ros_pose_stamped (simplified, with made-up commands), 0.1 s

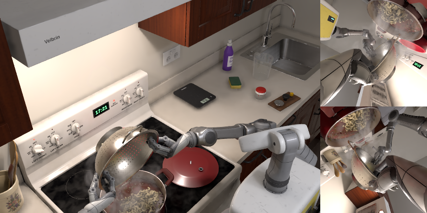R 561 13 308, 81 49 32, -45 87 -20, 0, tips 17 43 133, 24 55 135, 6 55 135, -11 56 131. L 562 266 309, 81 -49 32, 45 87 19, 0, tips 17 -43 133, 26 -56 136, 5 -55 136, -11 -58 131. Base. Camera -190 724 1248, 56 -57 -60, -72 -69 -1
right_pose: {position: {x: 0.5612, y: 0.0125, z: 0.3079}, orientation: {x: -0.216, y: 0.539, z: 0.136, w: 0.802}}
right_gripper: {position: 0.0000}
right_thumb: {thumb_x: 0.0173, thumb_y: 0.0426, thumb_z: 0.1329}
right_index: {index_x: 0.0240, index_y: 0.0553, index_z: 0.1348}
right_middle: {middle_x: 0.0064, middle_y: 0.0549, middle_z: 0.1350}
right_ring: {ring_x: -0.0106, ring_y: 0.0564, ring_z: 0.1314}
left_pose: {position: {x: 0.5619, y: 0.2658, z: 0.3092}, orientation: {x: 0.211, y: 0.542, z: -0.140, w: 0.801}}
left_gripper: {position: 0.0000}
left_thumb: {thumb_x: 0.0174, thumb_y: -0.0431, thumb_z: 0.1334}
left_index: {index_x: 0.0256, index_y: -0.0556, index_z: 0.1361}
left_middle: {middle_x: 0.0049, middle_y: -0.0553, middle_z: 0.1360}
left_ring: {ring_x: -0.0108, ring_y: -0.0580, ring_z: 0.1308}
base: {forward: 0.0000, left: 0.0000, turn_left: 0.000}

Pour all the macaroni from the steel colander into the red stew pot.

right_pose: {position: {x: 0.5863, y: 0.0123, z: 0.3170}, orientation: {x: -0.205, y: 0.605, z: 0.154, w: 0.754}}
right_gripper: {position: 0.0003}
right_thumb: {thumb_x: 0.0143, thumb_y: 0.0836, thumb_z: 0.1089}
right_index: {index_x: 0.0190, index_y: 0.0323, index_z: 0.1218}
right_middle: {middle_x: 0.0052, middle_y: 0.0398, middle_z: 0.1259}
right_ring: {ring_x: -0.0111, ring_y: 0.0461, ring_z: 0.1269}
left_pose: {position: {x: 0.5861, y: 0.2662, z: 0.3166}, orientation: {x: 0.204, y: 0.606, z: -0.159, w: 0.752}}
left_thumb: {thumb_x: 0.0244, thumb_y: -0.0892, thumb_z: 0.1043}
left_index: {index_x: 0.0170, index_y: -0.0254, index_z: 0.1198}
left_middle: {middle_x: 0.0055, middle_y: -0.0393, middle_z: 0.1266}
left_ring: {ring_x: -0.0108, ring_y: -0.0523, ring_z: 0.1287}
base: {forward: 0.0000, left: -0.0001, turn_left: 0.000}
